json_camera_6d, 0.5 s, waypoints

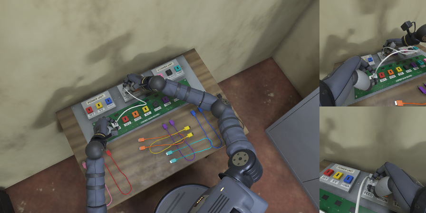R -168 -84 1537, -51 53 68, -47 -83 30, 4, tips 16 33 124, 16 60 125, 6 45 63, -10 43 56, -22 42 51. L -200 85 1399, 47 5 88, 47 83 -29, 3, tips 15 -34 124, 16 -59 125, 7 -45 63, -10 -43 56, -22 -41 51. Base. Camera 1489, 3 -35 -94
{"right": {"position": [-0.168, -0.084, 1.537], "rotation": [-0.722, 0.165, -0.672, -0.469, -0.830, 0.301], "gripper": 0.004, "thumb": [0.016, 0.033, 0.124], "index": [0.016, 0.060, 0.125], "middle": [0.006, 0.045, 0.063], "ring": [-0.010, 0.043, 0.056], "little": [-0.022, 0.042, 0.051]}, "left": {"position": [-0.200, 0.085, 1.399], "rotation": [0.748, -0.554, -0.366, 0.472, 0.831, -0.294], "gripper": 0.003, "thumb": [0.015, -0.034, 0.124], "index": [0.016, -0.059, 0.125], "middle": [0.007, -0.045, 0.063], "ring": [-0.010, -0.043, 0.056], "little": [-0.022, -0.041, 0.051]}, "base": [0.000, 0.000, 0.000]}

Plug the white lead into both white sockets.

{"right": {"position": [-0.167, -0.080, 1.545], "rotation": [-0.724, 0.167, -0.669, -0.470, -0.830, 0.301], "gripper": 0.000, "thumb": [0.018, 0.059, 0.113], "index": [0.020, 0.034, 0.113], "middle": [0.006, 0.045, 0.063], "ring": [-0.010, 0.043, 0.056], "little": [-0.022, 0.042, 0.051]}, "left": {"position": [-0.200, 0.084, 1.399], "rotation": [0.752, -0.552, -0.361, 0.469, 0.832, -0.296], "gripper": 0.000, "thumb": [0.020, -0.068, 0.107], "index": [0.023, -0.026, 0.107], "middle": [0.007, -0.045, 0.063], "ring": [-0.010, -0.044, 0.055], "little": [-0.021, -0.041, 0.051]}, "base": [0.000, 0.000, 0.000]}
